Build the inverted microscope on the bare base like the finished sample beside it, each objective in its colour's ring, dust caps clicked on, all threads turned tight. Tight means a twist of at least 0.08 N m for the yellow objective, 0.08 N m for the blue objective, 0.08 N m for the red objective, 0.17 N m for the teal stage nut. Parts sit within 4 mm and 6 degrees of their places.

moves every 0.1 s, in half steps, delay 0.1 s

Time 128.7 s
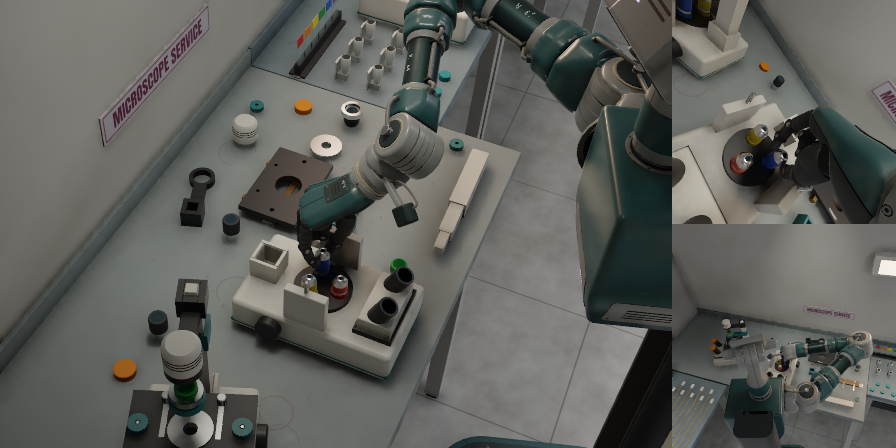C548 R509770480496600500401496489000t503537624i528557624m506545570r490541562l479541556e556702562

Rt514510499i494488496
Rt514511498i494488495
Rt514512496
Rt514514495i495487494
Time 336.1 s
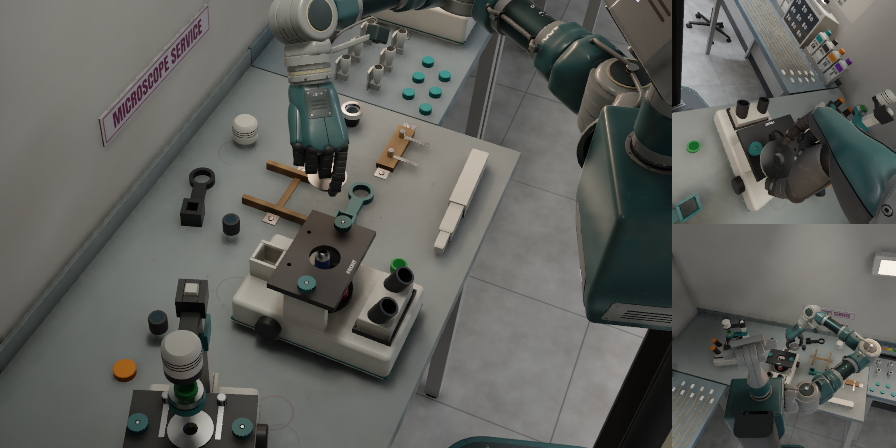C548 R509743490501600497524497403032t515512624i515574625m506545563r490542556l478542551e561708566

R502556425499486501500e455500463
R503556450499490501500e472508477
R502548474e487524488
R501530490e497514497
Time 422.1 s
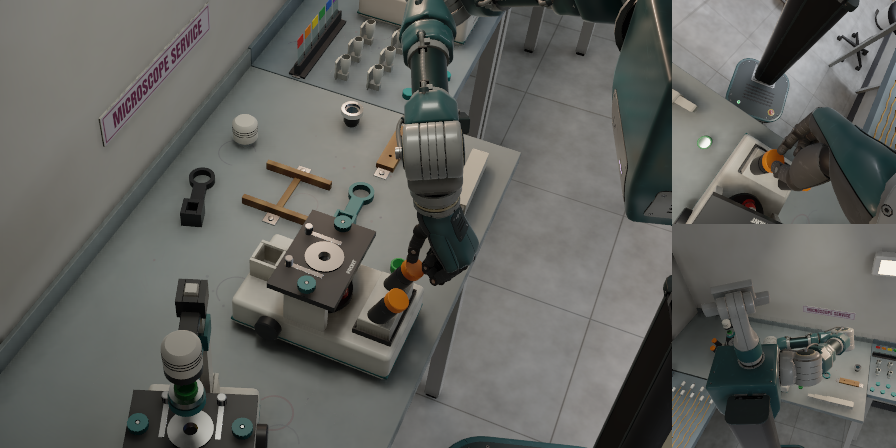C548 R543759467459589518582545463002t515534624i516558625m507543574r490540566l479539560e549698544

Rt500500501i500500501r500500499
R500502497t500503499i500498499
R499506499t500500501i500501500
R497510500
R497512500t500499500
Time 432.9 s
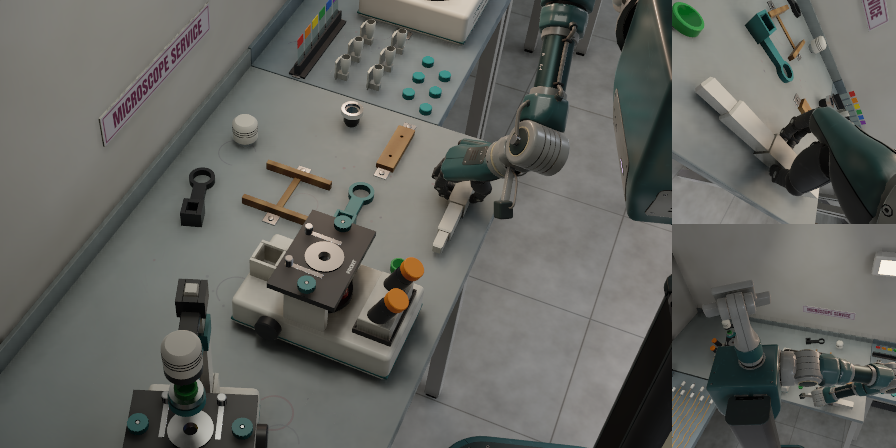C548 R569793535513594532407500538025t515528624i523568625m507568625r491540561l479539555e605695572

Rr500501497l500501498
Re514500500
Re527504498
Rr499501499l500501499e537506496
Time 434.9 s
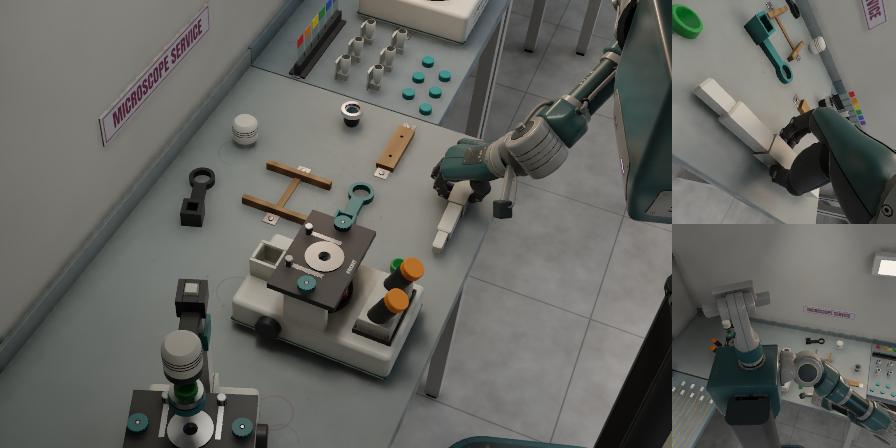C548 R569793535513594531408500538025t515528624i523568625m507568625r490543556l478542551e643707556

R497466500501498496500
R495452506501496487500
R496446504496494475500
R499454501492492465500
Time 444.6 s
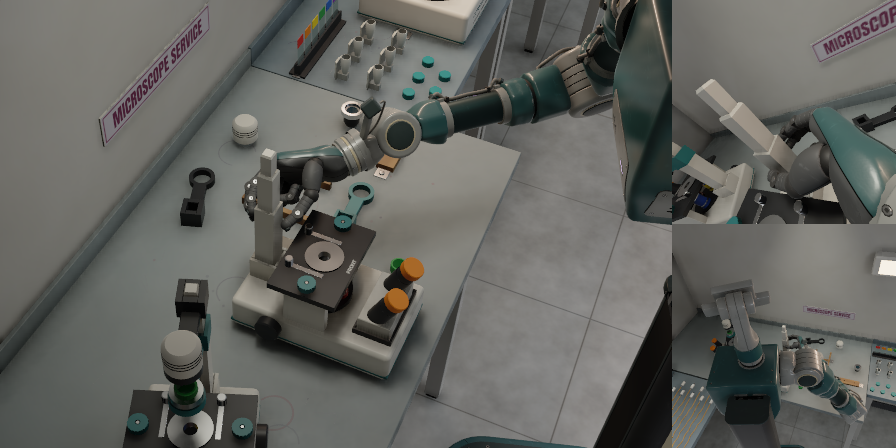C548 R491756485460534415409498542038t515521624i524574626m506574625r490542558l478541553e611733539

R527464539r500498504
R541468547l501500504
R548482545
R548496534r500501502l500500501e507410592
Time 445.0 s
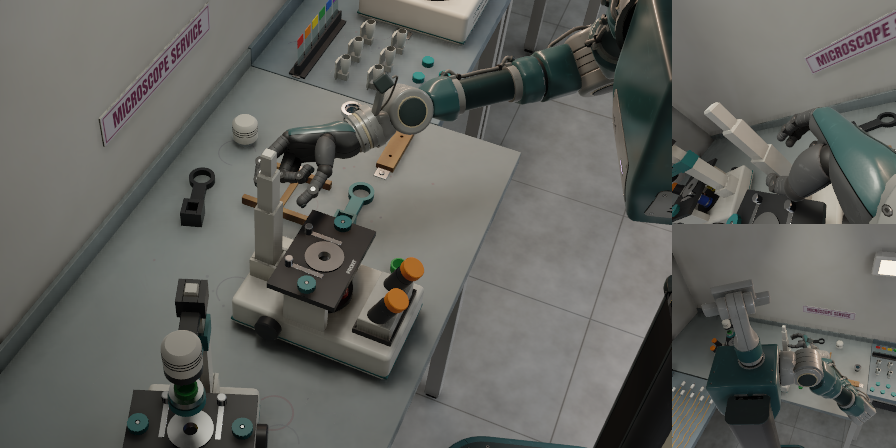C548 R496749493460534415409498542046t515516624i524578626m506577626r490539564l479539559e617727547

R539508523e483400594
R530508515e473410576
R526514516503498500500e468420560
R534518516509492503500
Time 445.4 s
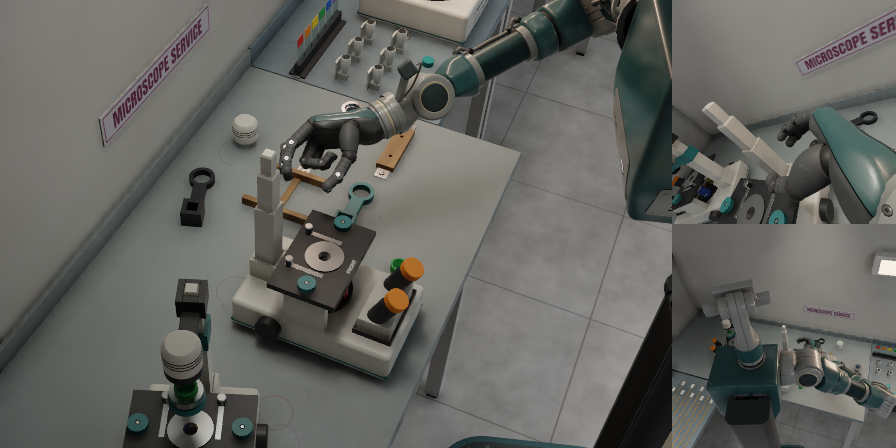C548 R504750500460534415409498542047t515516624i524578626m506578626r490540566l479539560e616710563

R542524520517484505500
R540526519524478506500
R532524516529472508500
R526522513529470508500
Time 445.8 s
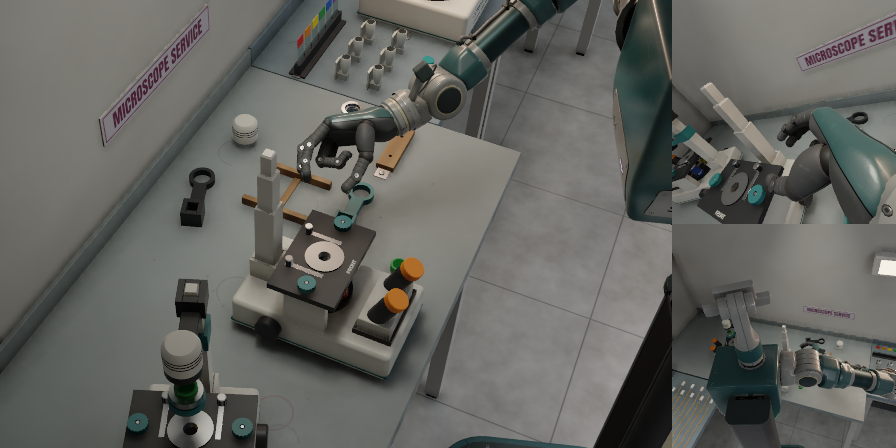C548 R511755504467542416406491533047t515516624i524578626m506578626r490540566l479539560e611696572

R522520512529470508500
R519520512527470506500
R516518509526470508500
R512518508524468506500
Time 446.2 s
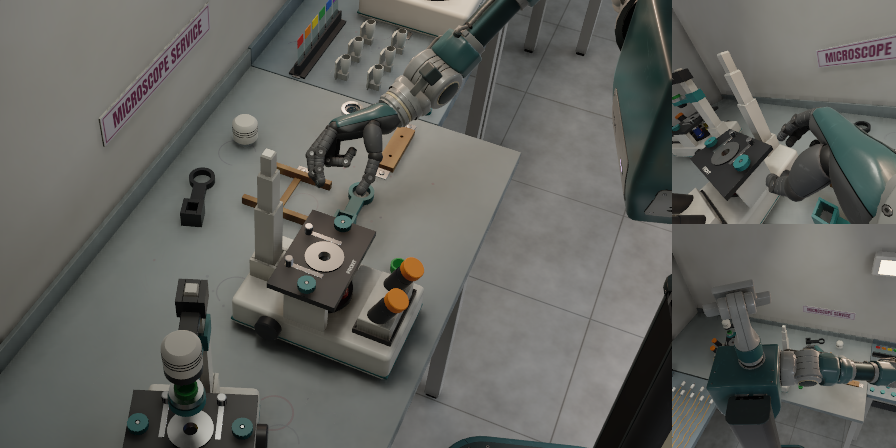C548 R516760508482557420402482510047t515516624i524578626m506578626r490540566l479539560e605688575

R510518507523466505500
R506516508523466505500
R504516507523464505500
R502516507523460505500
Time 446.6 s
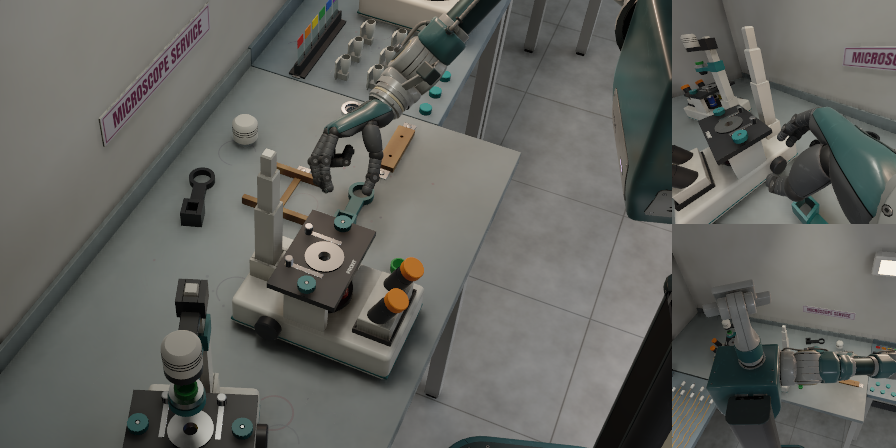C548 R519764510497569428404479484047t515516624i524578626m506578626r490540566l479539560e598684576

R499516507523454505500
R497518509523448502500
R495518509523444499500
R495520509523442499500
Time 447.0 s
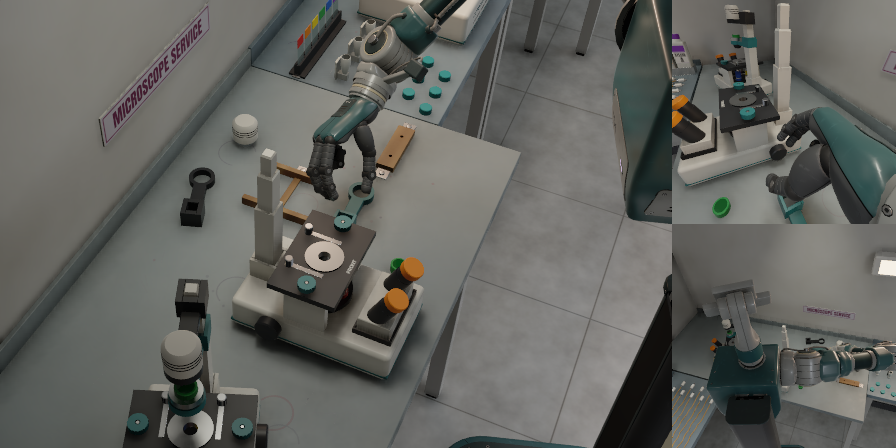C548 R519768513516580441414481452047t515516624i524578626m506578626r490540566l479539560e589682574

R495522506520440497500
R496526504517440494500
R496530504515446492500
R497534503511456494500
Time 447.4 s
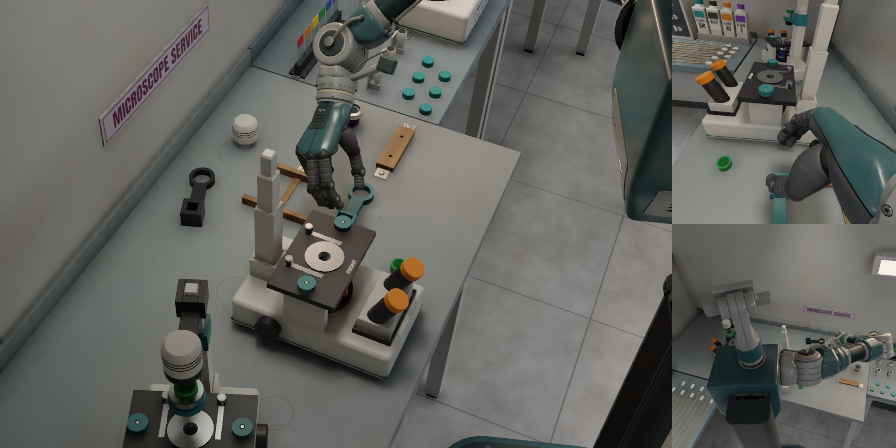C548 R519773516538585464441492420047t515516624i524578626m506578626r490540566l479539560e573684569

R501534501505468494500
R503528500503482497500
R504520498
hold
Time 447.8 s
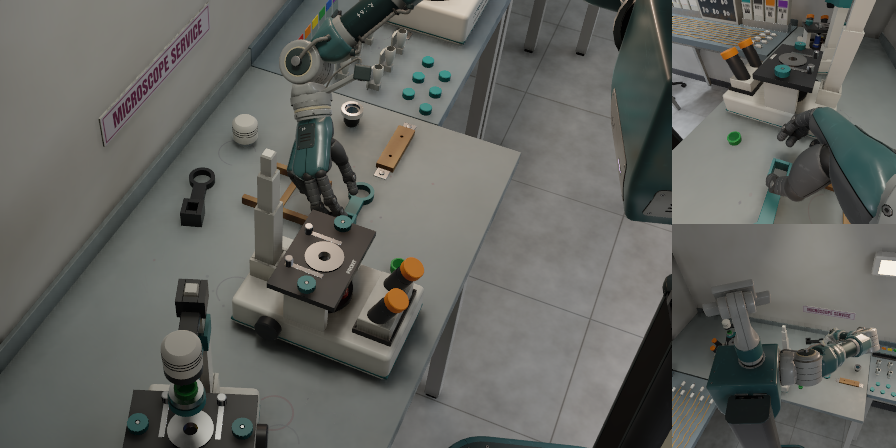C548 R518780517548585479462499408047t515516624i524578626m506578626r490540566l479539560e563688562

hold
hold
R500498497501500499500
R500500497
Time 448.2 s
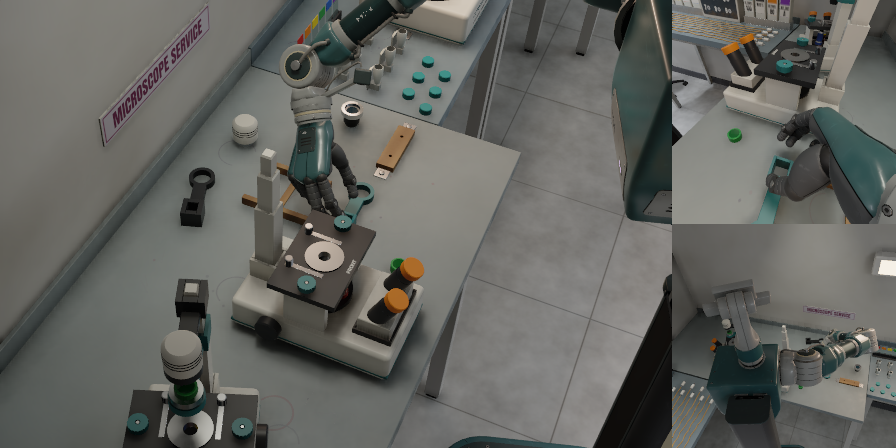C548 R519781517548585479462499408047t515516624i524578626m506578626r490540566l479539560e563689561

R499508499
R499518501500498500500
R499532501
R500542500503498500500t500502500i500497500m500497500
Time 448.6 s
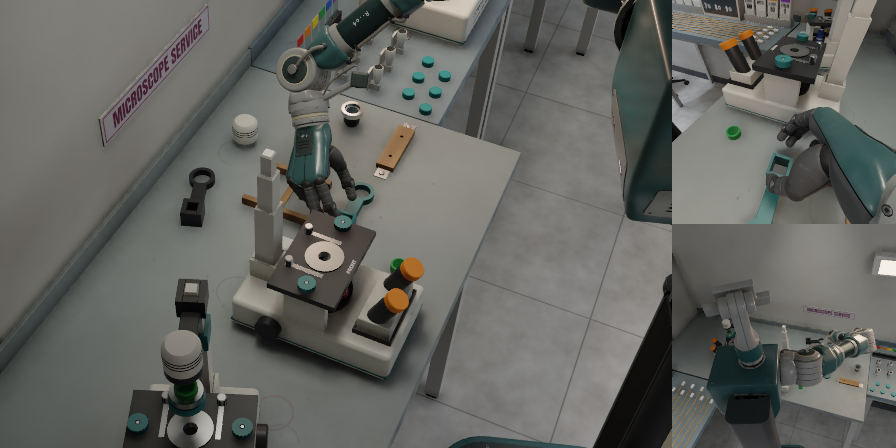C548 R518784518549585480463500407047t515516624i524578626m506578626r490540566l479539560e561690560

R501538499i500498500m500499500
R501526499t500509499i499495499m500496499r500500499l500500499
R501512499t500504500i500497500m500497500r500500501l501500500
R501504499t500506499i500496499m500496499r499500500l500500499
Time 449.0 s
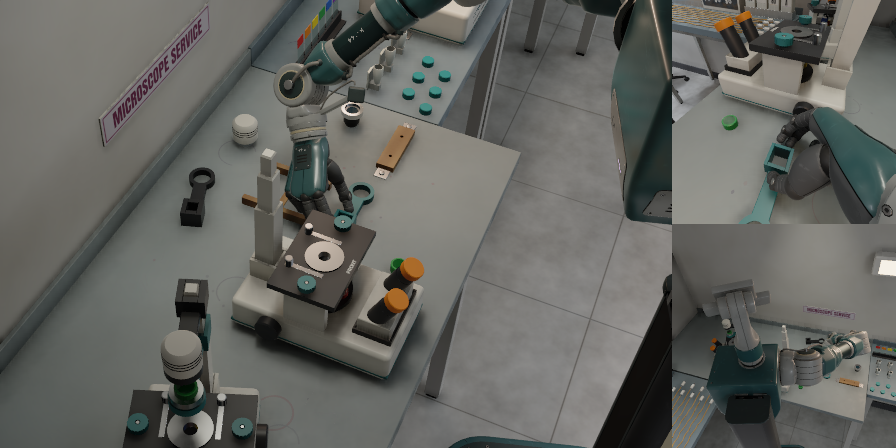C548 R518791518550585481463501407038t515521624i523574625m506574625r490540565l479539559e559695556

Rt500499500i500499500m500499500r500500501l500500501
Rt500504500i500498500m500498500r500500499l500500499
Rt500511498i499495499m500495499r500500497l500501498
Rt501520495i499490498m500490497l501500497
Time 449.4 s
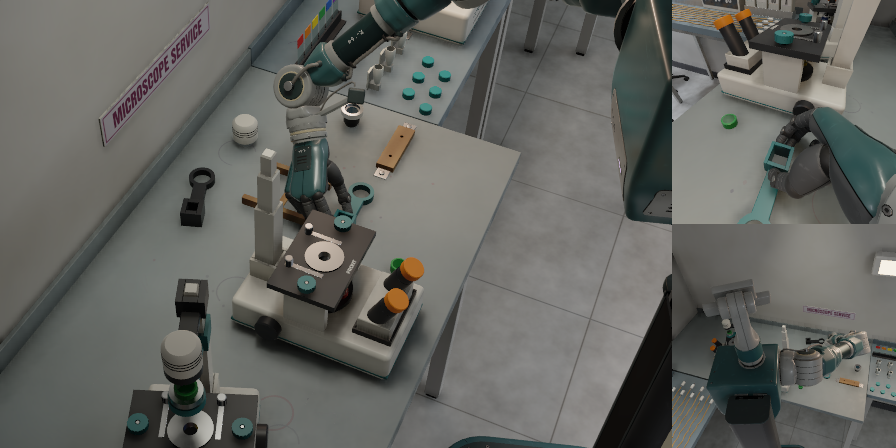C548 R518791518549585481463501407032t515524624i524571625m506572625r490540565l479539559e559696555

Rt502519495i499490498m500490497r500500497l501501497
Rt502519495i499489498m500489497r500500497
Rt502520495i499489498r500500497l500500498
Rt502520494r500500497l500500498
Rl500500498
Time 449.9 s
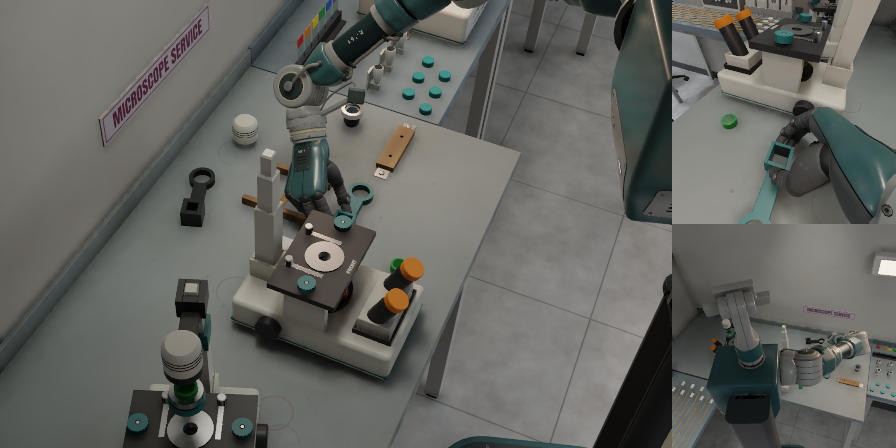C548 R518791518549585481463501407029t515526624i523570625m507570625r490540561l479540555e559696555

Rr500501497l500501498
hold
R503490497
R503478497r500501499l500501498
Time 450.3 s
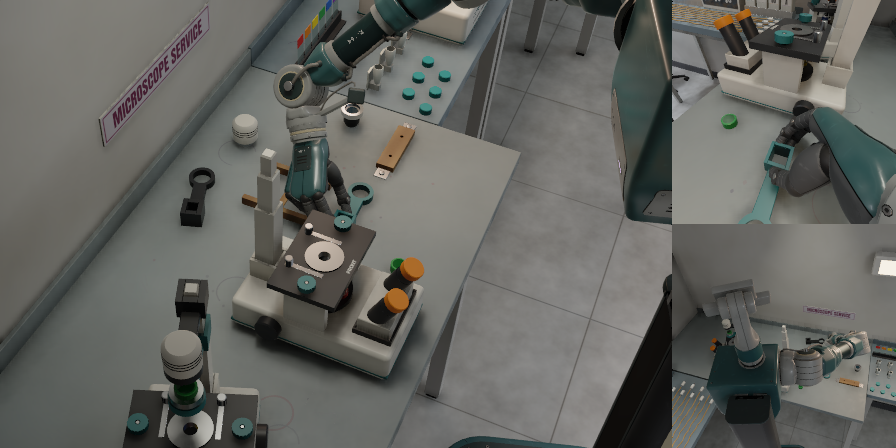C548 R518791518549585481463501407029t515526624i523570625m507570625r490541557l478541552e559696555

R501456499499500501500
R500434497499502501500
R500410492496506504500r499501499
R500394483493508507500
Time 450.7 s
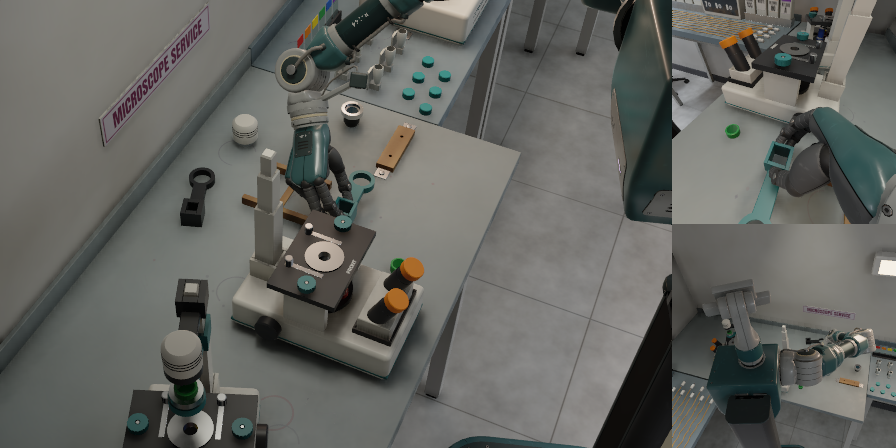C548 R518781518548585480462500407029t515526624i523570625m507570625r490542557l478542551e561691559

R499388475490512510500e541440544
R496388466488518513500e546444541
R493392458483522515500
R489396451481524515500
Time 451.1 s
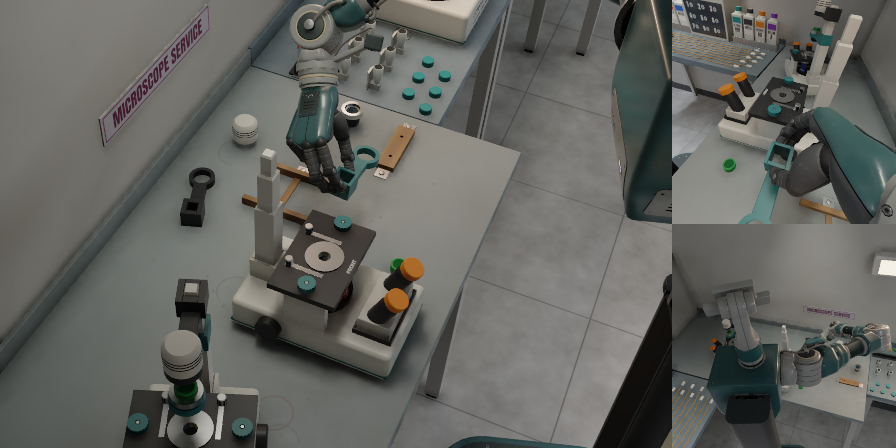C548 R516759512539587470454490412029t515526624i523570625m507570625r490542556l478542551e570678569

R486400448479528516500
R483402445479530516500
R481404444479532513500
R477404443478534512500
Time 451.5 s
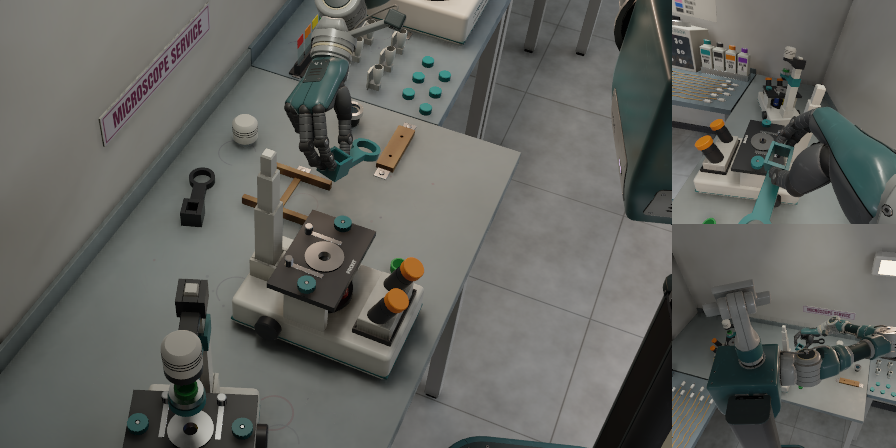C548 R512739501521585452440472425029t515526624i523570625m507570625r490542556l478542551e580672574

R474404446476536511500
R472406448476538508500
R467408453477542503500
R466412454479546499500
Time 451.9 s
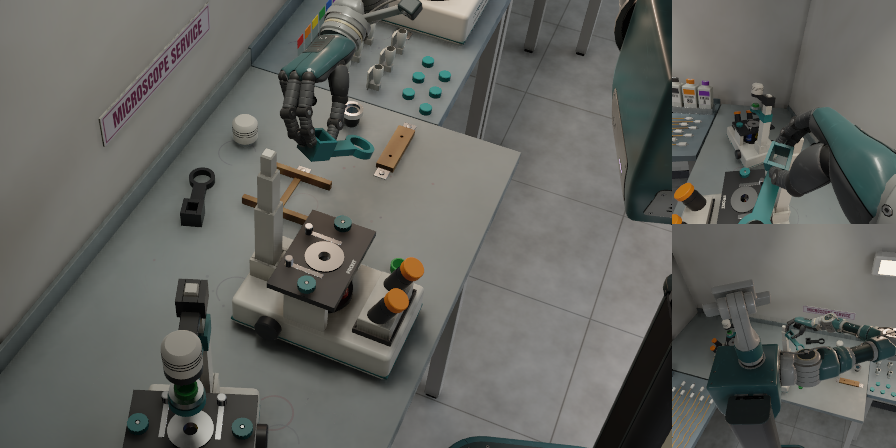C548 R505719490500577436426457448029t515526624i523570625m507570625r490542556l478542551e586670576

R472426463481542496500
R478444471484534493500
R482460481487526493500
R485470483491522492500
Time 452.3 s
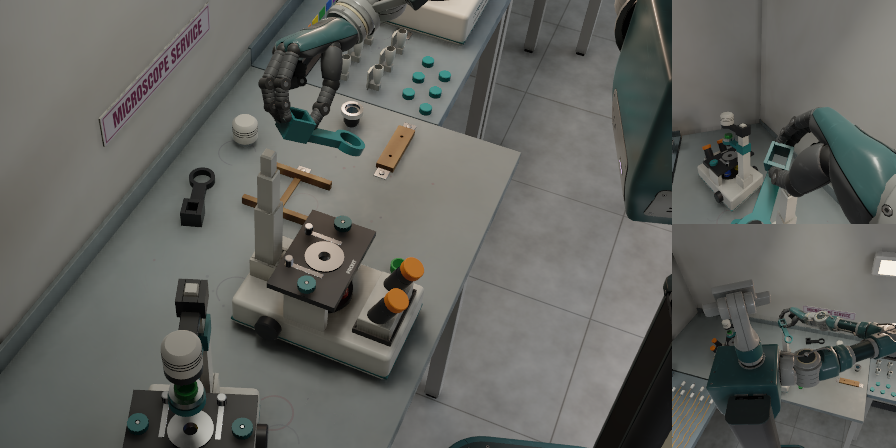C548 R498706483484568429414455476029t515526624i523570625m507570625r490542556l478542551e586665576

R490476485494520492500
R488476486495522490500
R490480488495526487500t503520494r500501500
R487482488495528482500e476456488
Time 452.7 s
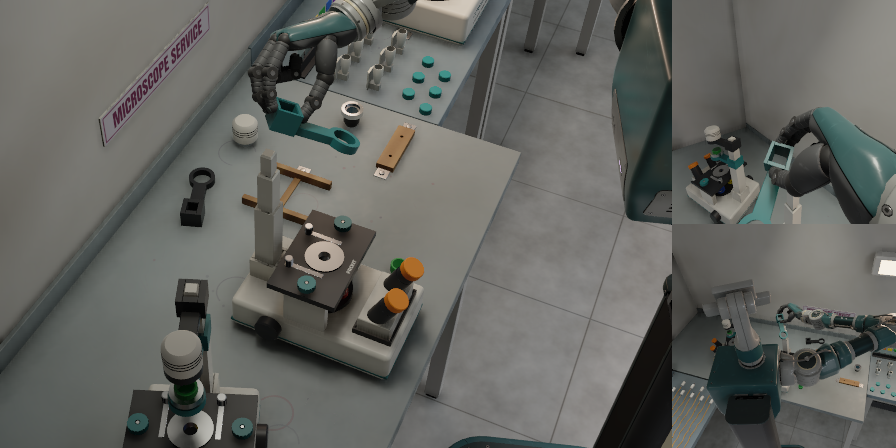C548 R495700481477566428409459492029t515526624i523570625m507570625r490542556l478542551e582657575

R488490489498532476500e471460484
R490498490502534472500e467462480
R494508495508536469500e467466483
R499516499509534467500e464474477
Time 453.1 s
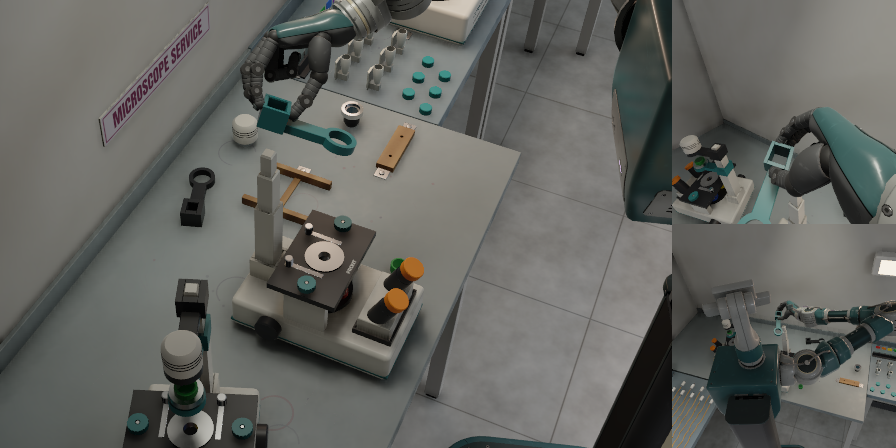C548 R492699479472569433404475514029t516526624i523570625m507570625r490543556l478542551e575648572

R500524506512532467500e465476478
R502532510516530468500e464486477
R499542513518528473500
R498552514515524478500
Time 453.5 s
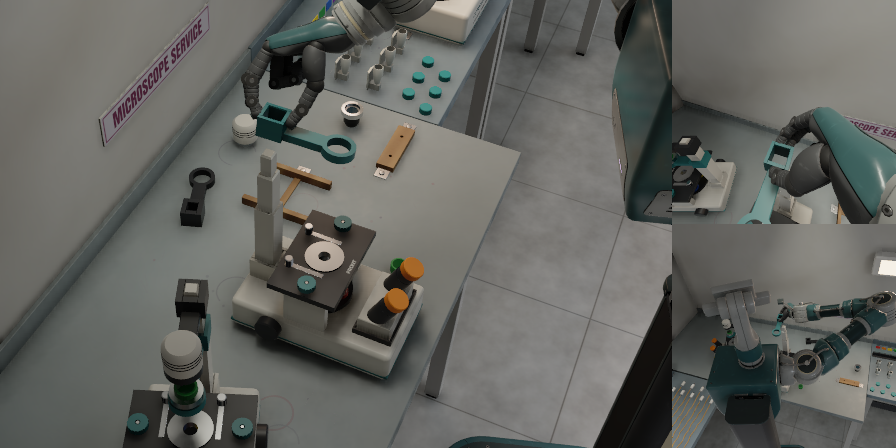C548 R492705482475580446406495535029t516526624i523570625m507570625r490543556l478542551e568643568

R498546511510514487500
R500532506
R503516500501502499500
hold
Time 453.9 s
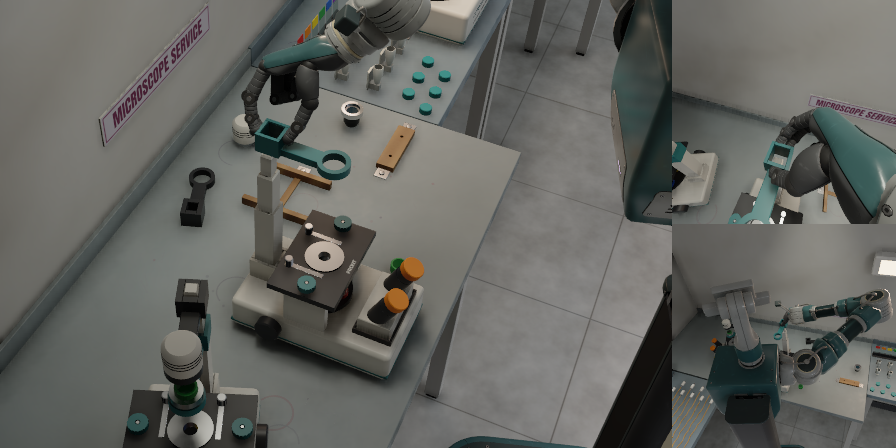C548 R491714484478585452409500542029t516526624i523570625m507570625r490543556l478542551e562644565

hold
R494504495499498501500
R490514493499494501500
R493532496499496501500
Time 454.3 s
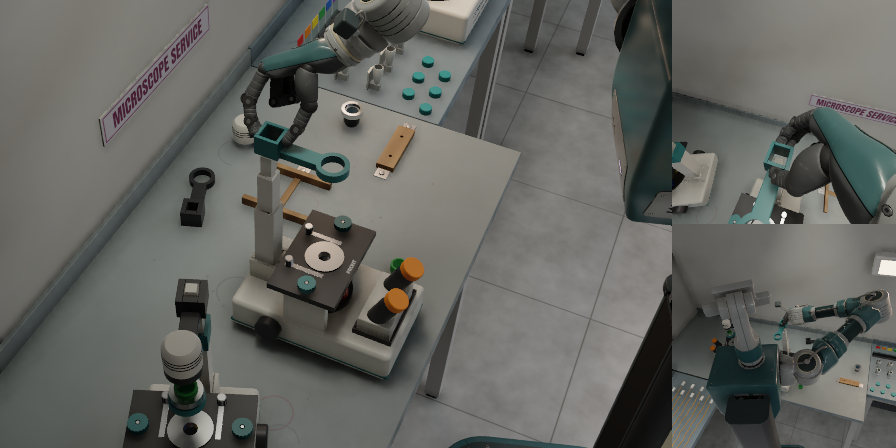C548 R490715484477585452409500542029t516526624i523570625m507570625r490543556l478542551e561645564

R498544496e489524498
R503540497
R503528497
R503512497
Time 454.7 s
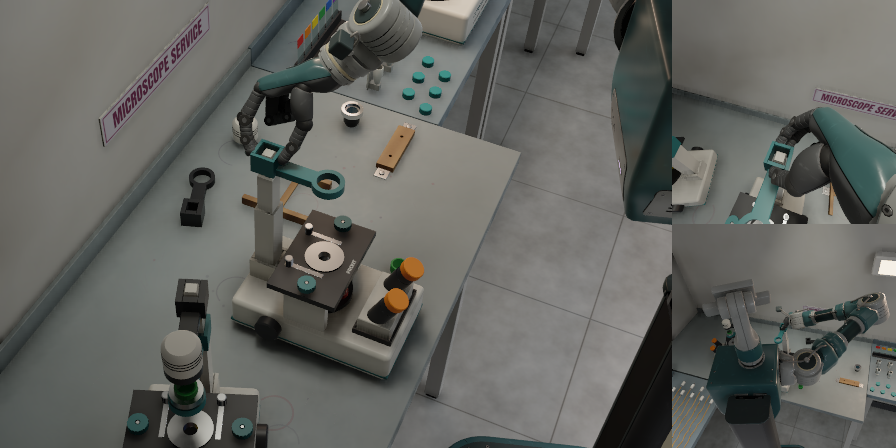C548 R489722483478584451409500541029t516526624i523570625m507570625r490543556l478542551e559649563

hold
hold
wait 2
R501502499500498500500
R503506500e507514507
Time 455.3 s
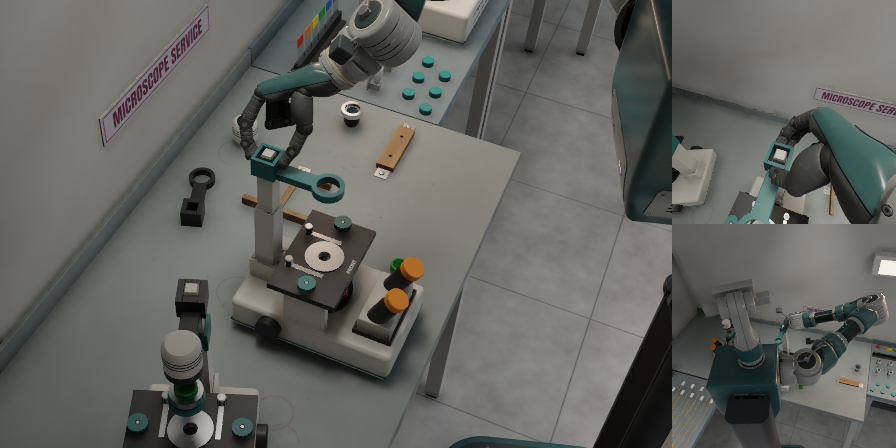C548 R489724483478584451409500541029t516526624i523570625m507570625r490543556l478542551e559651563

R503506500500498500500e509520508
R503504497e506520505
R500502497
R503506497
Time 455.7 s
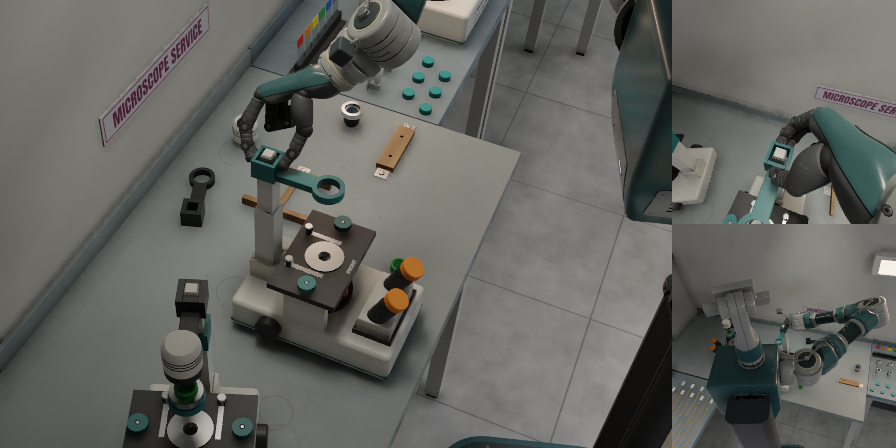C548 R490725484478584451408500540029t516526624i523570625m507570625r490543556l478542551e560654564

R501504499
R503506497
R501506499
R503506497
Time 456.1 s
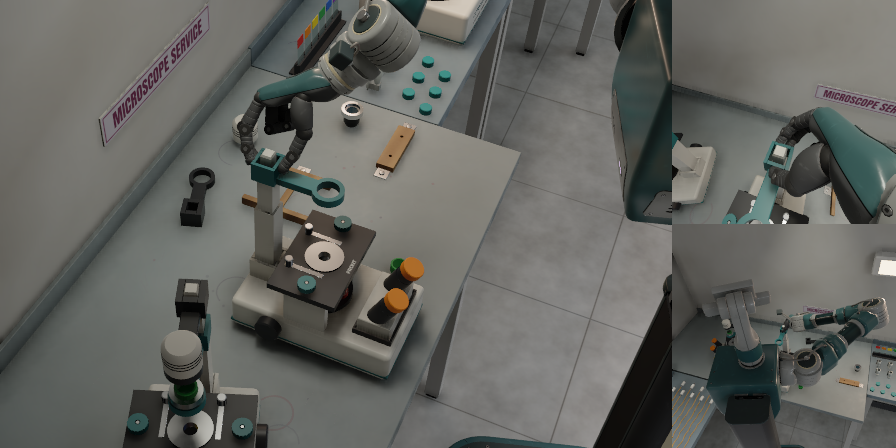C548 R490726484478584451408500540029t516526624i523570625m507570625r490543556l478542551e560655565

hold
hold
hold
R501510499
R501522499
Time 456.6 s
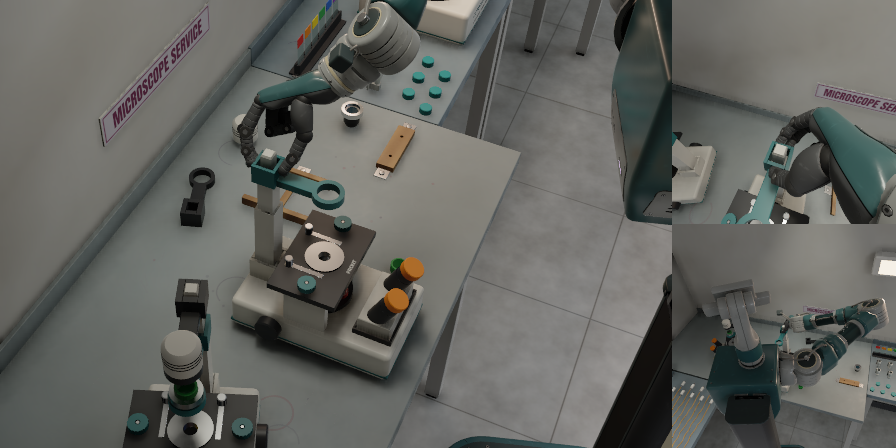C548 R490727484478584451408500540029t516526624i523570625m507570625r490543556l478542551e559655564

R501536499
R503544497
R503548497e491528495
R501542499
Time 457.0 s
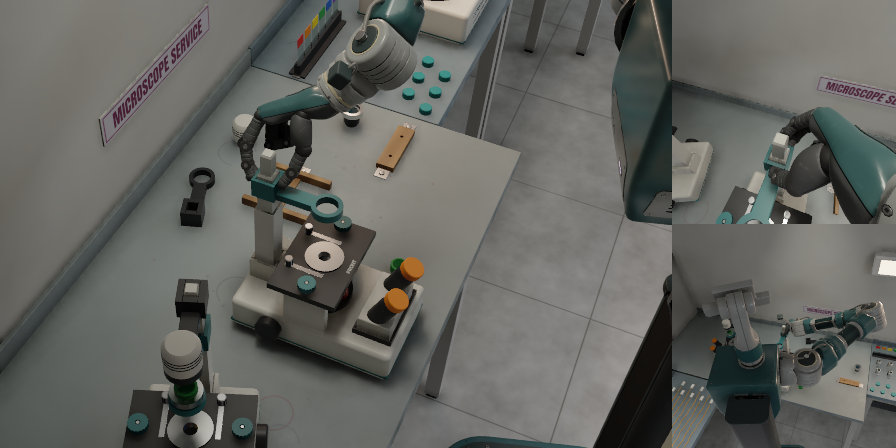C548 R489735484478584451408500540029t516526624i523570625m507570625r490543556l478542551e558660564

R501530499
R501518499
R503508497
hold
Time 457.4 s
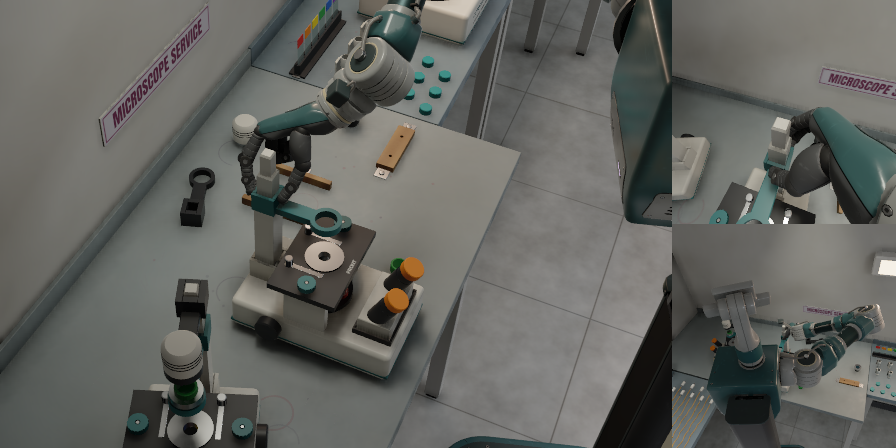C548 R489741484478584451408499540029t516526624i524570625m507570625r490543556l478542551e557664563

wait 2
R500502497t501510498i500495499m499495499
Rt499500500i499500500m500499500
Rt500499500i500501500m500501500
Rt500499500i500502500m500502500
Rt500499500i500503500m500503500
Rt500499500
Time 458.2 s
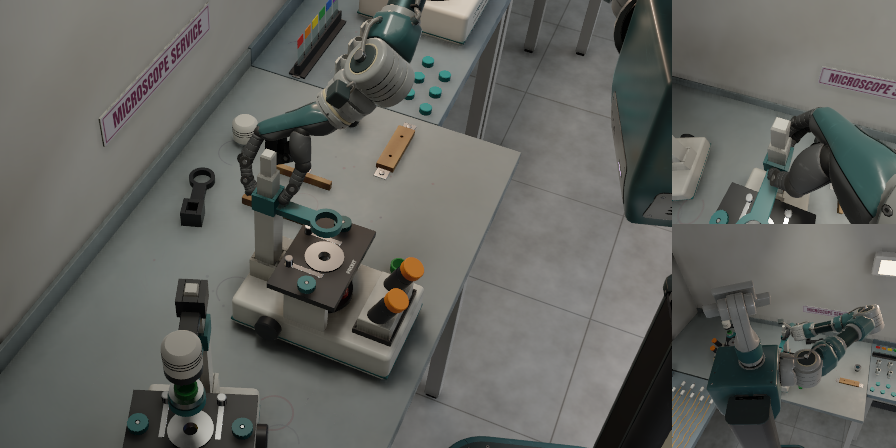C548 R489741484478584451408500540033t516523624i524571625m506571625r490543556l478542551e557664563

Ri500501500m500501500
Rt500499500
R503494500t499494500i500503500m500504500r500499502l500499501
R506486505t499493500r500500504l501498505
R510472515t499494500i500504500m500504500r500500504
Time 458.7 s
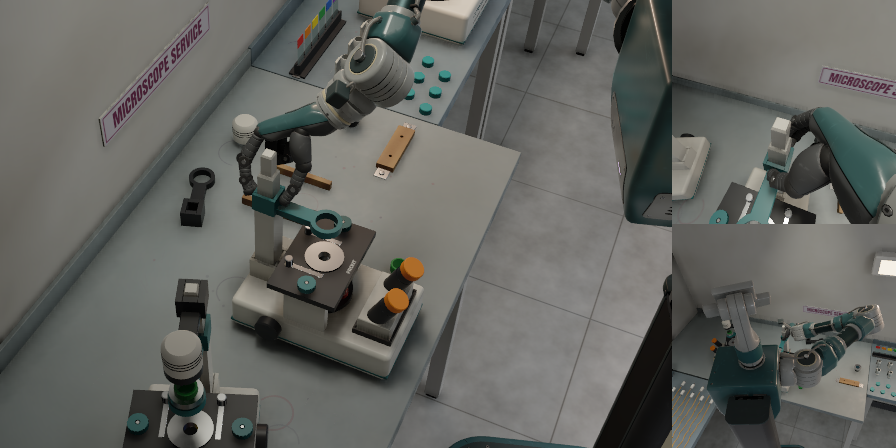C548 R489741484479584451408500540038t516521624i523574625m506574625r490543557l478541551e557664563

R515456528500502500500t499495500i500505500m500504500r500499503l500499502e536470526
R520450549500508500500r500500502l501499503
R526454571501514499500r500498504
R532470591504522496500m500501500
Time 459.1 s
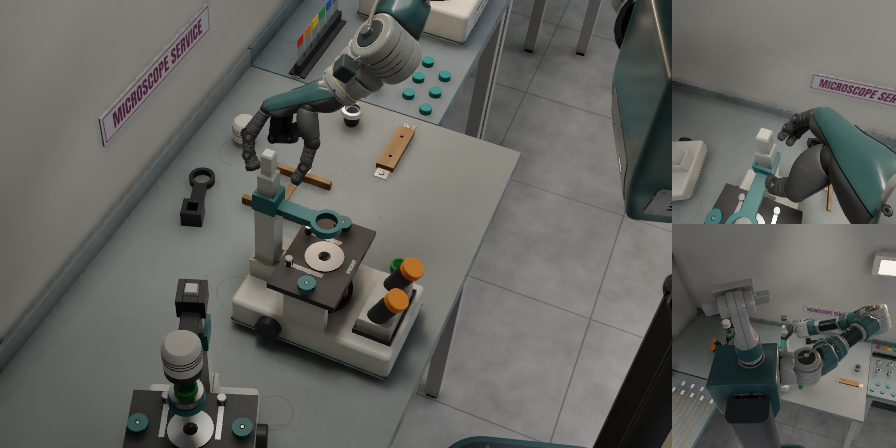C548 R492733490477584451409500542051t515514624i523579625m507579625r490542561l478539556e564659568

R536484602507528493500r500499503l500500502
R537504606507534490500r500500502
R536518605508534488500
R536528602508536486500l500500501
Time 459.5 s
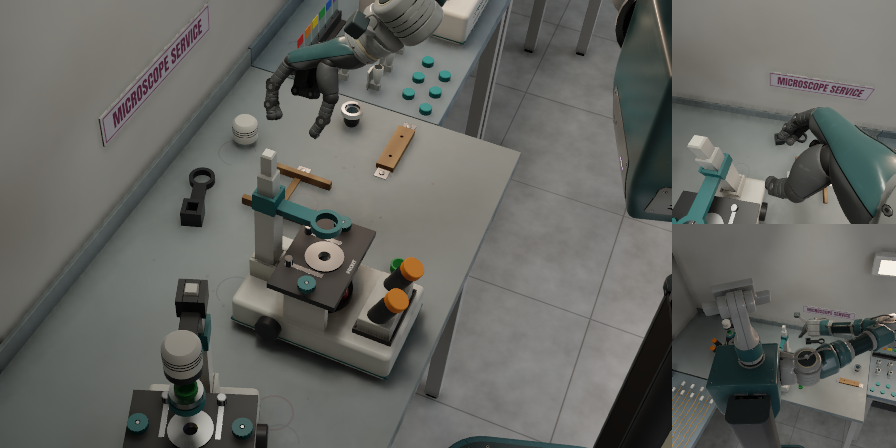C548 R499730511473587459419502558052t515513624i523580625m507580625r490540565l479539559e582658575

R535534599511536483500e556516511
R535538599511534483500
R535542599512534481500
R535544597512534481500
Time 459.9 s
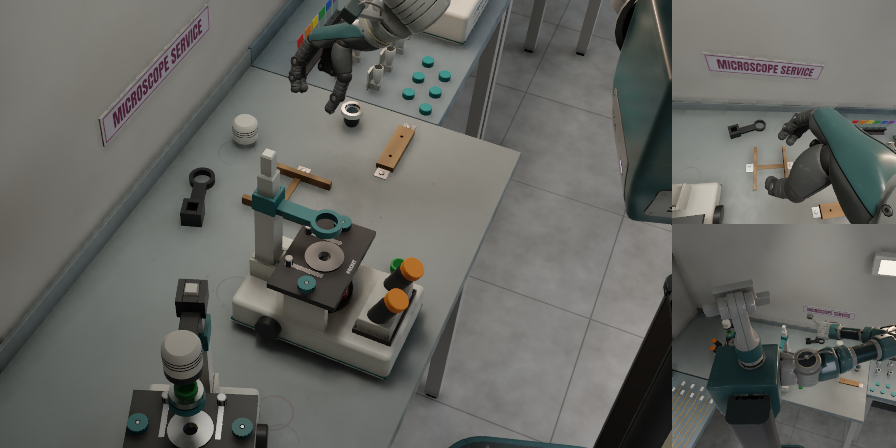C548 R506737533474592471436506576052t515513624i523580625m507580625r490541566l478539559e593661578

R537546595512534481500
R535548594512532481500
R534552595514532480500
R531556592514532480500
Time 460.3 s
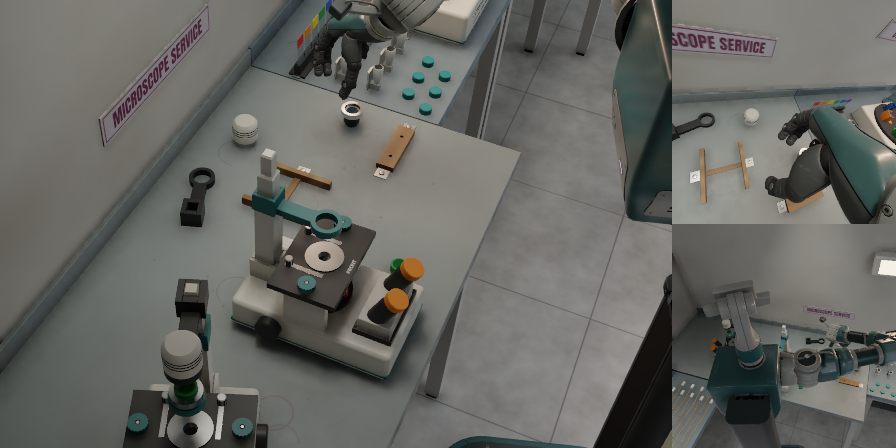C548 R514747553481597483457507590052t515513624i523580625m507580625r490541566l478539560e597663579

R528560590514530480500
R528568584512528481500
R523576577511526483500
R517580560510522487500
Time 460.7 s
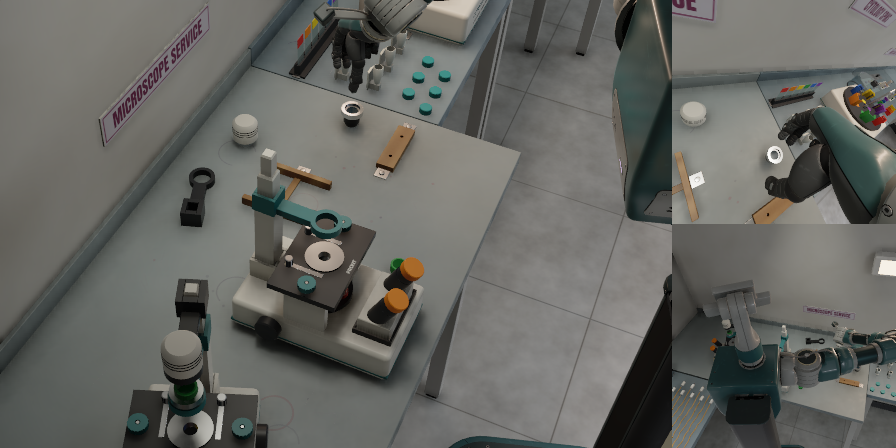C548 R520760573493600494477504597052t515513624i523580625m507580625r490541566l478539560e594665578

R510578539507516490500
R505564521
R503542508501504499500
R504522501
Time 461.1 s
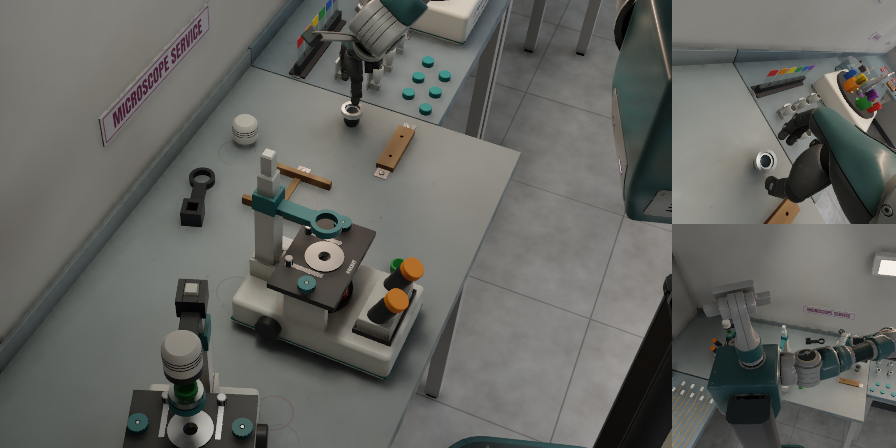C548 R522775583500600499489501599052t515513624i523580625m507580625r490541566l478539560e584670576

R503508497
hold
hold
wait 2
R501496499
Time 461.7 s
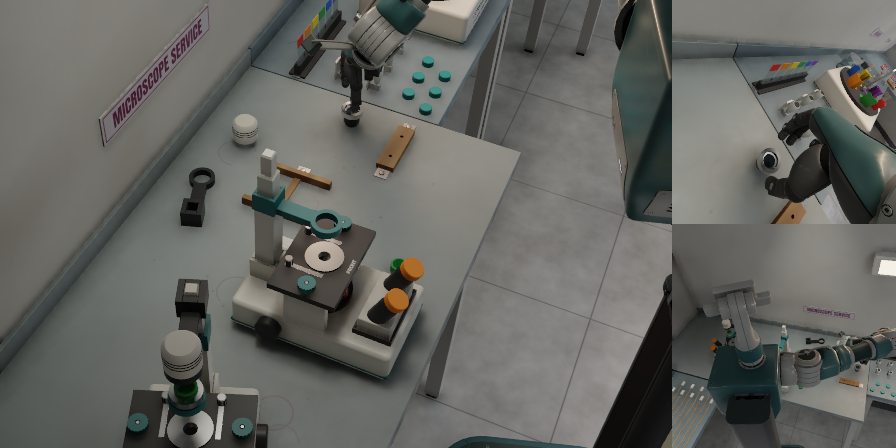C548 R523778583500600499490501599052t515513624i523580625m507580625r490541566l478539560e583672575

hold
hold
hold
R501508501
R504520504503498500500
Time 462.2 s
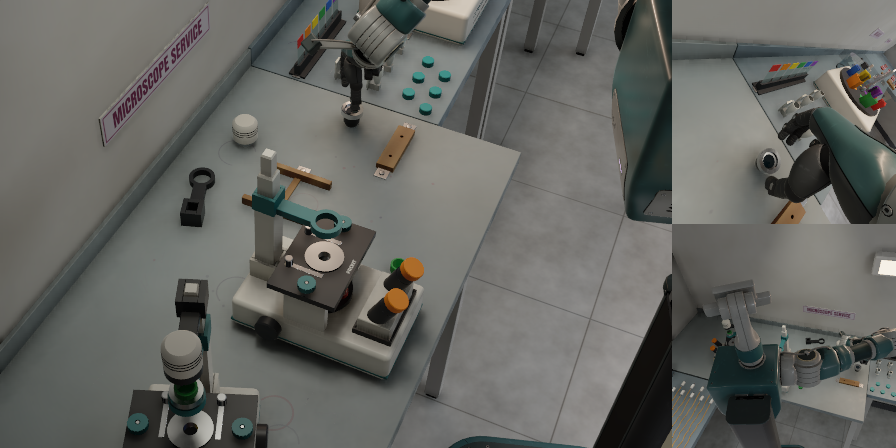C548 R523778583500600499490501599052t515513624i523580625m507580625r490541566l478539560e583672575

R506534503
R504542501t500503500i500497500m500497500
R503536500i500499500m500499500
R501524499t500508500i500497500m500497500r500500499l501501499
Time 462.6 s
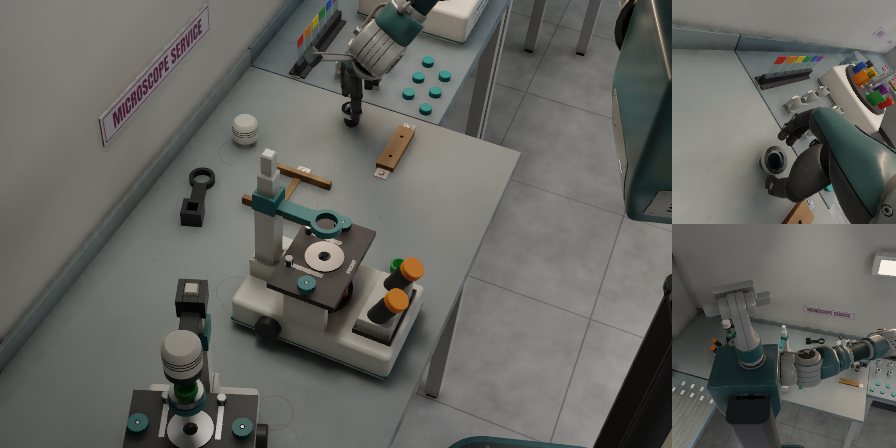C548 R523786584500600500489500599050t515514624i523579625m507579625r490541566l478539560e580675574

R503510497t500504500i500497500m500497500r500499500l501500500
Rt500505500i500496500m500496500r500500499
Rt500499500i500498500m500499500r500500501
Rt500504500i500498500m500498500r500500499
Rt500501500i500498500m500498500r500500501
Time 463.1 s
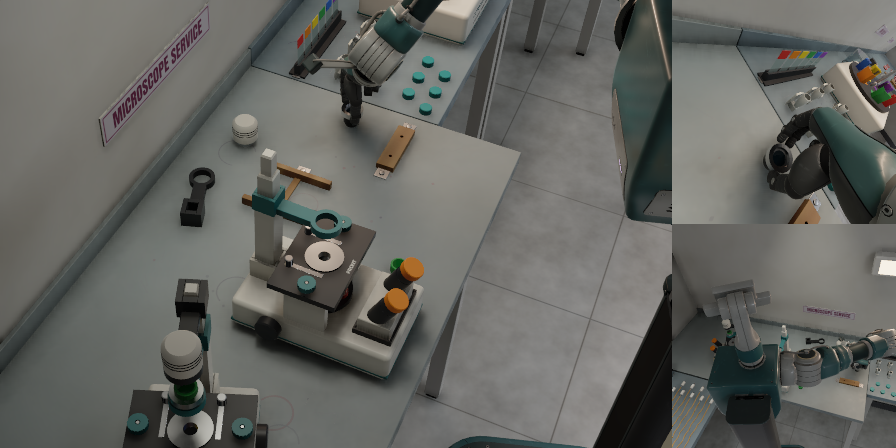C548 R523788584500600500489500599040t515520624i523575625m507575625r490540566l479539559e579677573

Rt500504500i500495500m500495500
Rt500504500i500495500m500495500
R501498499t500499500i500495500m500499500
Rt500504499i500499499m500498499r500500499
Rt501512498i500496499m500496499r500500497l500501498
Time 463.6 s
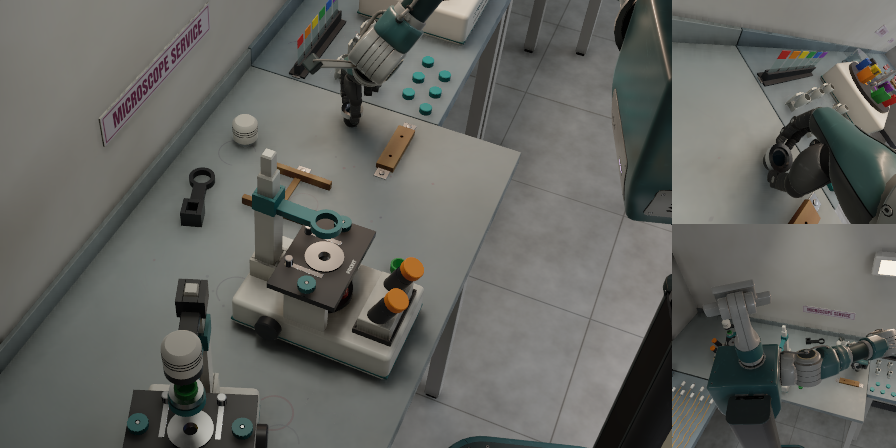C548 R523788584500600500489500599035t515521625i524571626m506572626r490540566l479539560e579677573

Rt501517497i499495499m500494498l500500497
Ri499494499r500500497l501500497
Rt501515496i499491498m499491497r500500497l501500497
Rr500500497
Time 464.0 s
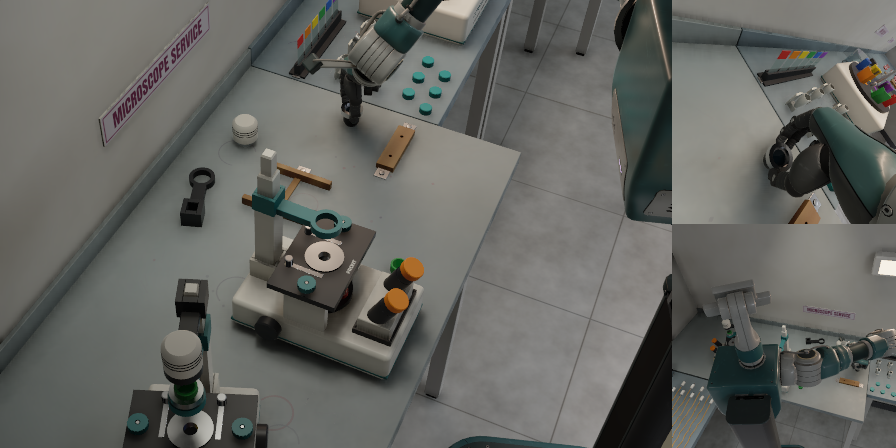C548 R523788584500600500489500599033t515524624i524571625m507572625r490540563l479539557e579677573

Rt501515496r500500497l500500498
Rt501516496r500500497l500500498
Rl500501498
R501488499t501517496r500501498l500501498
